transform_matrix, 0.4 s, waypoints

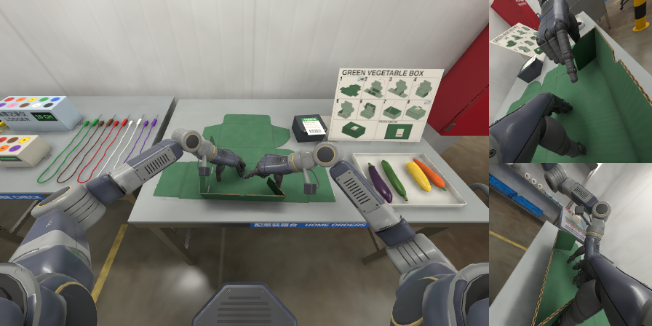R 461 -58 67, 7 26 -96, 24 94 26, 72, tips 14 -12 123, 15 105 124, 6 44 75, -10 40 66, -22 39 60. L 524 57 18, 0 1 -100, -31 95 1, 71, tips 15 -6 127, 21 -92 128, 4 -92 125, -12 -100 122, -28 -98 106. Base. Head 0 50. Camera 107 -1 590, 64 0 -76, 0 -100 0
right matrix: -0.970 0.236 0.066 0.461 0.245 0.935 0.255 -0.058 -0.001 0.264 -0.965 0.067; gripper: 0.072; thumb: 0.014 -0.012 0.123; index: 0.015 0.105 0.124; middle: 0.006 0.044 0.075; ring: -0.010 0.040 0.066; little: -0.022 0.039 0.060
left matrix: -0.951 -0.308 0.004 0.524 -0.308 0.951 0.009 0.057 -0.007 0.007 -1.000 0.018; gripper: 0.071; thumb: 0.015 -0.006 0.127; index: 0.021 -0.092 0.128; middle: 0.004 -0.092 0.125; ring: -0.012 -0.100 0.122; little: -0.028 -0.098 0.106
base: 0.000 0.000 0.000
head: 0.000 0.871

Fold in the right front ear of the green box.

right matrix: -0.999 0.047 0.015 0.422 0.049 0.964 0.263 -0.020 -0.002 0.263 -0.965 0.067; gripper: 0.069; thumb: 0.015 -0.010 0.124; ring: -0.010 0.041 0.066; little: -0.021 0.039 0.060
left matrix: -0.952 -0.306 0.001 0.523 -0.306 0.952 0.002 0.059 -0.002 0.002 -1.000 0.004; gripper: 0.079; thumb: 0.015 0.000 0.125; index: 0.021 -0.097 0.126; middle: 0.004 -0.097 0.125; little: -0.027 -0.099 0.105
base: -0.001 0.000 0.000
head: 0.000 0.869
